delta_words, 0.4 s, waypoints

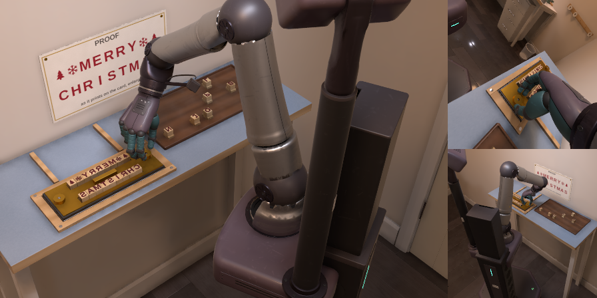R -172 969 1092, -1 100 1, -46 0 -89, 28, tips 15 25 124, 23 68 125, 6 68 125, -10 40 66, -22 39 60. Base. Camera 1013, 1 66 75, 100 -2 0

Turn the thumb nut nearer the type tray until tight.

R down 6 away 1 ccw 54 tipright 1 open 1t500499500i501500501m500501500r500500500l501500500 B500500500
